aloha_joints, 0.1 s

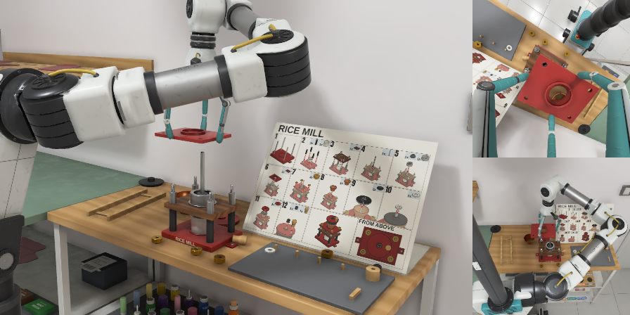R joints 115 57 -88 106 -71 104 147, 441 -211 255, 0 4 -100, 8 100 4, 120, tips 0 -61 200, 59 36 200, -60 36 200. Torso joints 324. Base. Camera -531 -906 471, 83 50 -22, 52 -85 2
[2.012, 0.996, -1.543, 1.856, -1.239, 1.811, 2.560, 0.69, 0.000, -0.061, 0.200, 0.059, 0.036, 0.200, -0.060, 0.036, 0.200, 0.324, 0.000, 0.000, 0.000]

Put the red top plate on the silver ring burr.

[2.001, 1.114, -1.551, 1.907, -1.254, 1.815, 2.492, 0.60, -0.001, -0.054, 0.200, 0.027, 0.028, 0.199, -0.027, 0.028, 0.199, 0.324, 0.000, 0.000, 0.000]
